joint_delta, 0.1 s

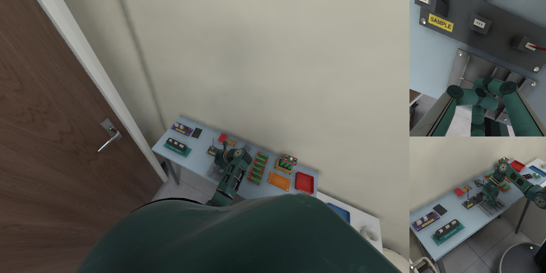R joints 65 13 83 45 -90 99, 326 -314 24, 10 3 -99, -94 -31 -10, 6, tips 0 22 120, 1 1 147, -9 5 153. Torso joints 720. Base. Head -35 55. Camera 89 -41 824, 47 -33 -82, -57 -82 0

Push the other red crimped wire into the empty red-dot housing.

R500500496500503497501t500500500i495498496m502499499 B500500500
